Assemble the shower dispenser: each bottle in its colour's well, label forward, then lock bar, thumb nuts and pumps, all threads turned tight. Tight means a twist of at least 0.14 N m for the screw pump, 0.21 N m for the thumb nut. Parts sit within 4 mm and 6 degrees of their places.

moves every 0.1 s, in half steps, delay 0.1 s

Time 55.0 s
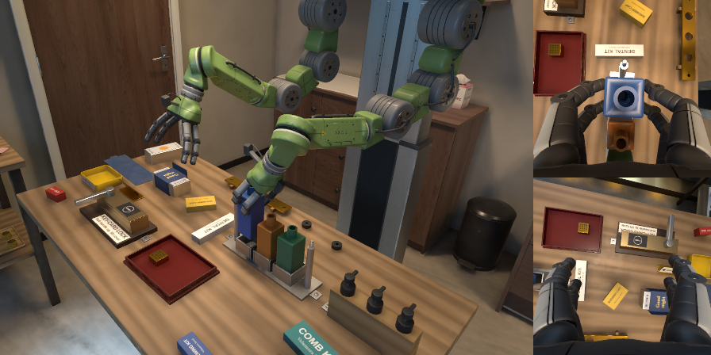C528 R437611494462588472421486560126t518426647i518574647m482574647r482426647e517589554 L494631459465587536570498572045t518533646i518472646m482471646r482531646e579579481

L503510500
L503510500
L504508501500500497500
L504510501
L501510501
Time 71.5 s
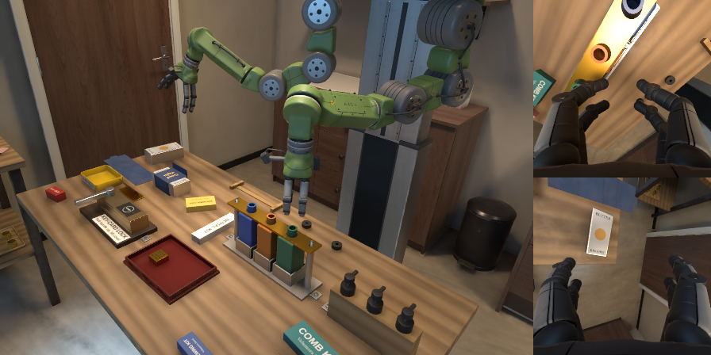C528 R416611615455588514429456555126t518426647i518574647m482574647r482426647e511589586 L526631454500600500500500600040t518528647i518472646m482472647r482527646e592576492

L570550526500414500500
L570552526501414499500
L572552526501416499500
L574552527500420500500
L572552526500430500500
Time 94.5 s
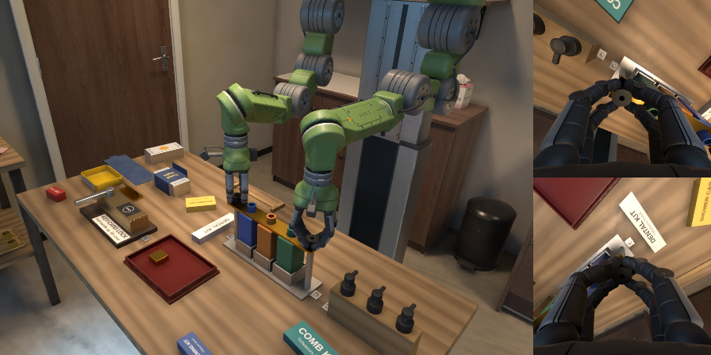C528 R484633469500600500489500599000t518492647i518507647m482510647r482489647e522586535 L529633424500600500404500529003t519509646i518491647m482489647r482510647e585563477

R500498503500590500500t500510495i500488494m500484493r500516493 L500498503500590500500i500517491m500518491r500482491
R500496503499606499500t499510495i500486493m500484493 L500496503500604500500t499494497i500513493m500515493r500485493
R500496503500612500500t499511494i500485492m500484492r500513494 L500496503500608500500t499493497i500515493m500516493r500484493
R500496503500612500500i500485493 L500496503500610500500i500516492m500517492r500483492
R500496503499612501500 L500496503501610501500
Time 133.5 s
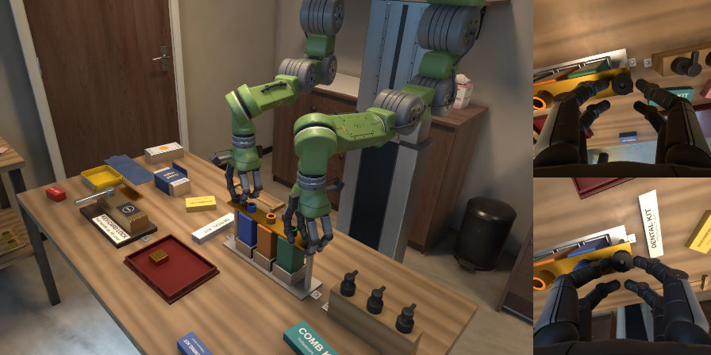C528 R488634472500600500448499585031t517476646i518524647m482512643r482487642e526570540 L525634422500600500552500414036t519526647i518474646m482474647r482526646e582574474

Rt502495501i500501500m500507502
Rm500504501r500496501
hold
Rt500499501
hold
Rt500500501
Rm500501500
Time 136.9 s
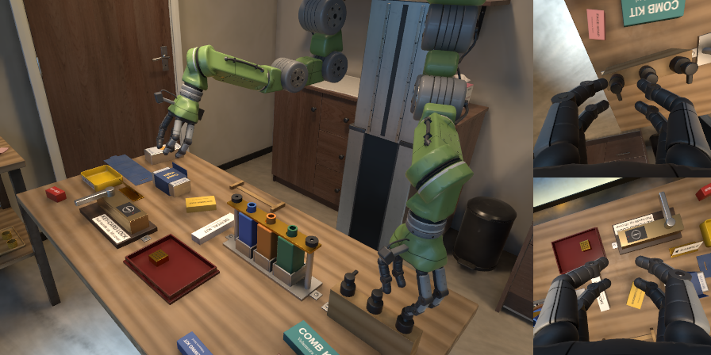C528 R436611494463588472448506586037t518474646i518526646m482526646r482474646e520573557 L569632380501600501452500588040t519528647i518472646m482472647r482528646e596560451

L501498501499500501500
hold
L499498504t500498500i500501500m500502500r500499500
L499508504500488500500t500495500i500505500m500505500r500496500
L501520504500472500500
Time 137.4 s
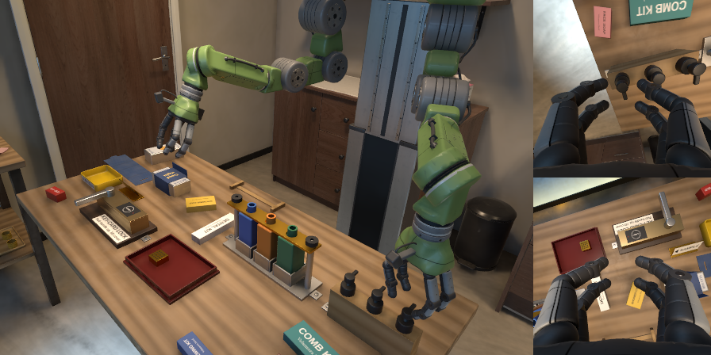C528 R436611494463588472448506586037t518474646i518526646m482526646r482474646e520573557 L570632379500600500452500588039t519528647i518472646m482472647r482528646e596560452

L501538504499470499500t500495500i500505500m500505500r500496500
L501552504499474499500t500495500i500505500m500505500r500496500
L500554503499484501500t500495500i500504500m500505500r500496500
L500546503499494501500t500495500i500504500m500505500r500496500
L501528504t500495500i500504500m500505500r500496500
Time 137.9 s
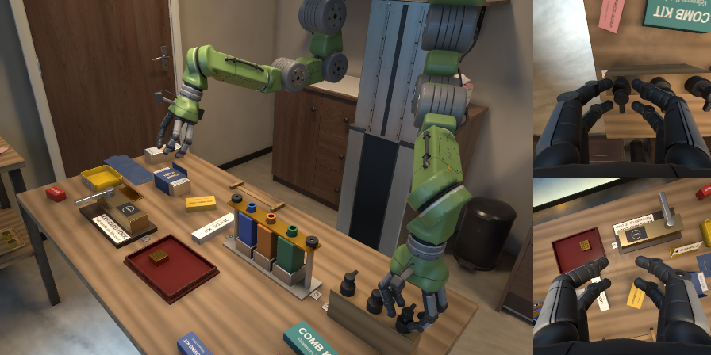C528 R436611494463588472448506586037t518474646i518526646m482526646r482474646e520573557 L570643379500600500433500575024t519519647i518480646m482480647r482522646e595564451

L501510504t500495500i500504500m500505500r500496500
Lt500495500i500504500m500505500r500496500
Lt500495500i500504500m500505500r500496500
Lt500495500i500505500m500505500r500496500
Lt499500500i500505500m500500499r500496501
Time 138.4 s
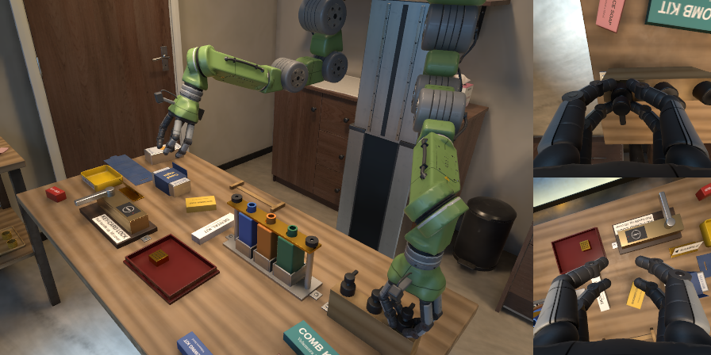C528 R436611494463588472448506586037t518474646i518526646m482526646r482474646e520573557 L570647380500600500433500574012t519512647i518485647m482487647r482516646e595566451

Li500499500m500499500r500496501
Lr500495500
Lt500494498i500507498m500508498r500496498
Lt500489496i500516494m500516494r500490495
L500496503t500489495i500517493m500517492r500489494
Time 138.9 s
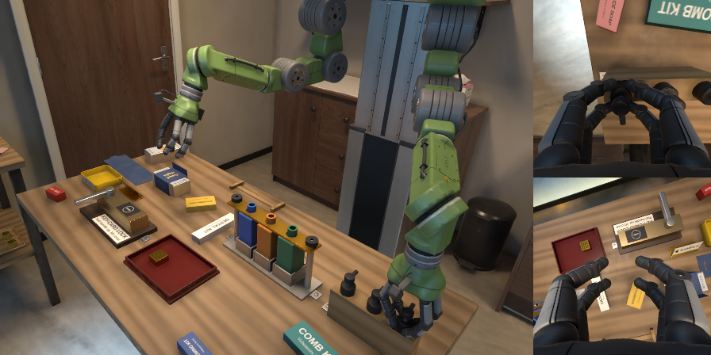C528 R436611494463588472448506586037t518474646i518526646m482526646r482474646e520573557 L570647380500600500433500574010t518512647i518486647m482487647r482512647e595566451

L500480503t500490496i500514494m500513494
L501460501i500512495
L500432500m500510496
L501408501
L496396507t499490495i500515493m500513494r500488494
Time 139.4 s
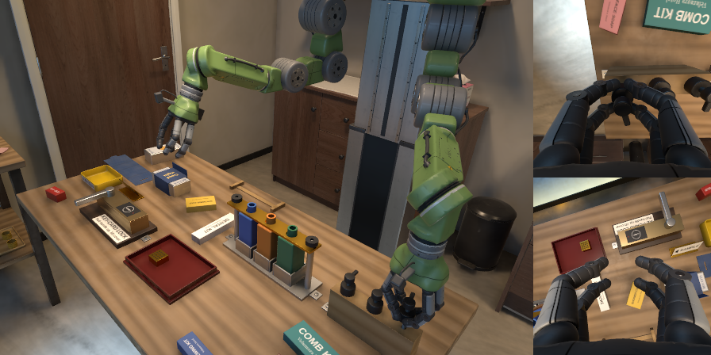C528 R436611494463588472448506586037t518474646i518526646m482526646r482474646e520573557 L570639379500600499433500574004t519509646i518489646m482491645r482510645e596563452

L490396516t499488495i500517493m500515493r500486494
L471412536t499487494i500518491m500517492r500484493
L448436559
L433458574
L428472580
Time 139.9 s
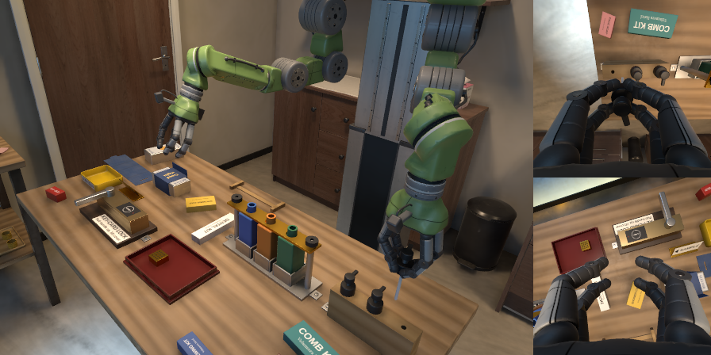C528 R437611494463588472448505586037t518474646i518526646m482526646r482474646e520573557 L563615386500600499433501574002t520508646i518490646m482492645r482509645e594555458

L428480583
L428482583
L426484582503498500500
R501498501 L426484582
L428486583
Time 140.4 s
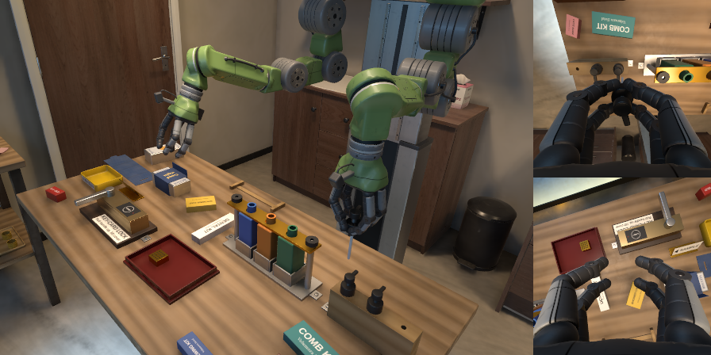C528 R436611494463588472448506586037t518474646i518526646m482526646r482474646e520573557 L541609410500600499433501574002t520508646i518490646m482492645r482509645e588554472

L428488583
L428490580
L432494576
L448500562t499491496i500513494m500512495r500489495
L464504543t499492496i500512495m500511495r500490496
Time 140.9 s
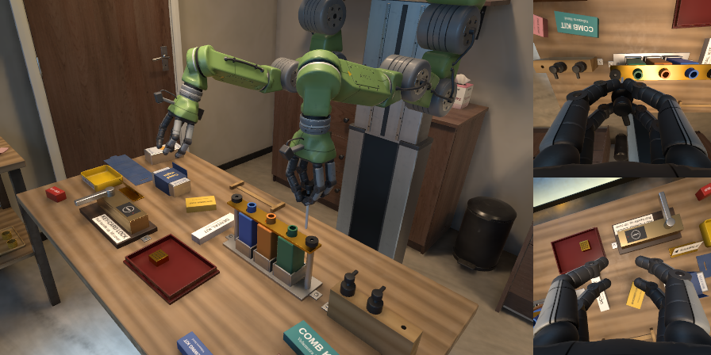C528 R436611494463588472448506586037t518474646i518526646m482526646r482474646e520573557 L522606431501600500433501574002t520508646i518490646m482492645r482509645e581554479

L483504523t499491496i500513494m500512495
L496502507r500489495
L501500501
hold
hold
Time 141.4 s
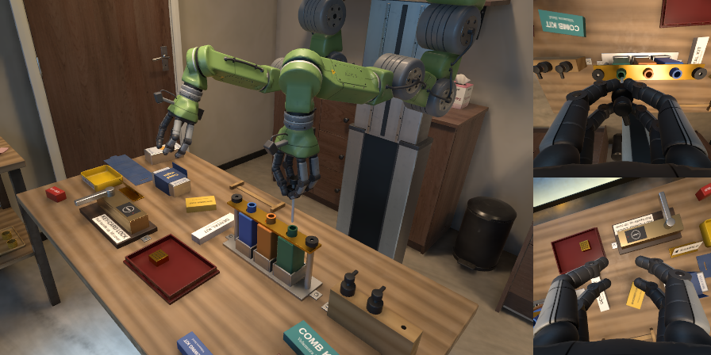C528 R436611494463588472448506586037t518474646i518526646m482526646r482474646e520573557 L518607435500600500433500574003t520509646i518490646m482492645r482510645e580554480

hold
L506512500500518500500
L507530498500532500500
L507546498500524500500
L506556500
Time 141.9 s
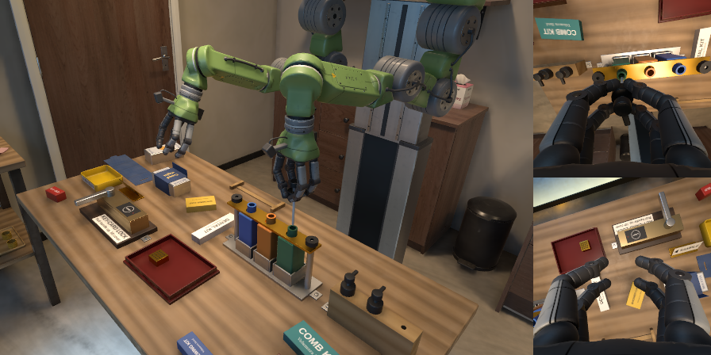C528 R436611494463588472448506586037t518474646i518526646m482526646r482474646e520573557 L519610435500600500442500581003t520509646i518490646m482492645r482510645e581556480

L503562500
L501562501
L501552501
L501540501t499489495i500516493m500515493r500486494
L503528503
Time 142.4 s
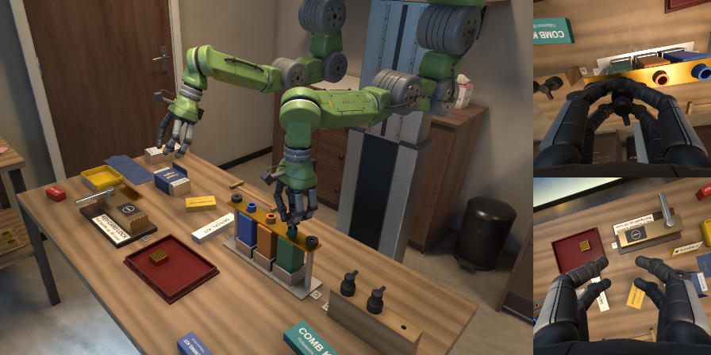C528 R436611494463588472448506586037t518474646i518526646m482526646r482474646e520573557 L519627434501600500445500584003t520509646i518490646m482492645r482510645e581565480

L503518503
L501508501500500503500t499491496i500513494m500512495r500489495
Li500512495m500511496r500490496
Lt499490496i500514494m500513494r500488495
Lt499489495i500516493m500515493r500486494
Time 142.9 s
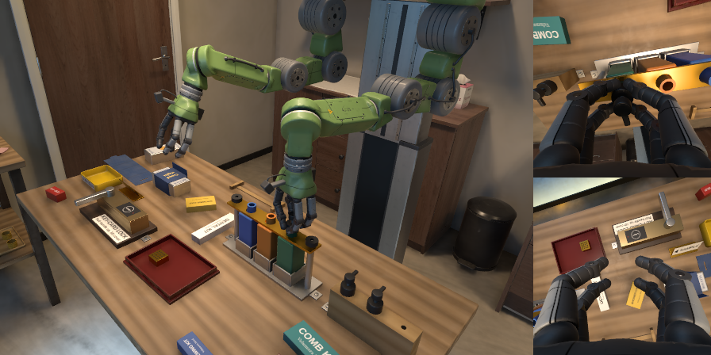C528 R436611494463588472448506586037t518474646i518526646m482526646r482474646e520573557 L519630434499600500445500584003t520509646i518490646m482492645r482510645e581566481

L501502501500502500500t499488494i500518491m500517491r500484492
L501502501500510500500
L501502501500524500500
L503502503500548500500m500516492
L503502503500572500500
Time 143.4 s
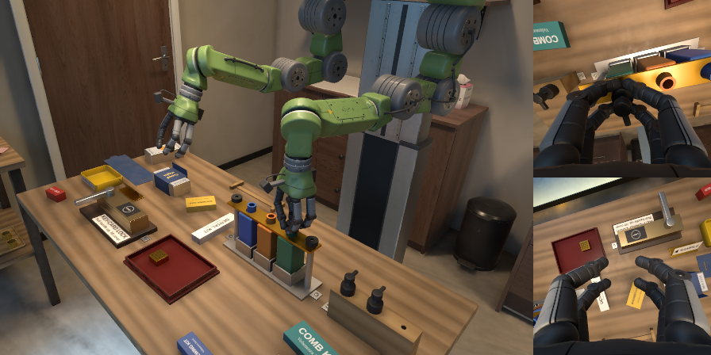C528 R436611494463588472448506586037t518474646i518526646m482526646r482474646e520573557 L519631434499600500452500588002t520508645i518490645m482492645r482509645e581567481

L501502501500592500500
L501502501500606500500
L503502503500612500500
L503500503501614499500
L503500500501614499500
